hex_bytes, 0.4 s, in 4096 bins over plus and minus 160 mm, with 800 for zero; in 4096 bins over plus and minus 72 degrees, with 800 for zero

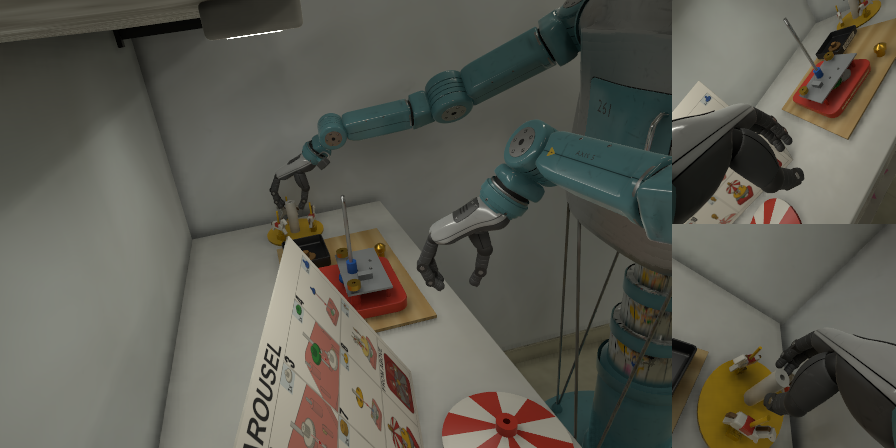R -176 453 1081, -14 99 3, -97 -14 22, 39, tips 15 20 124, 24 73 125, 6 73 126. L 134 399 582, 0 100 0, 99 0 -14, 36, tips 15 -21 124, 24 -72 125, 6 -72 125. Base. Camera 1338, -6 44 90, 99 13 0

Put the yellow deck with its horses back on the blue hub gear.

800800800800800800D867FE88C8008017528018007547FE8008008008008008009F3800800800800800800800800800800800800
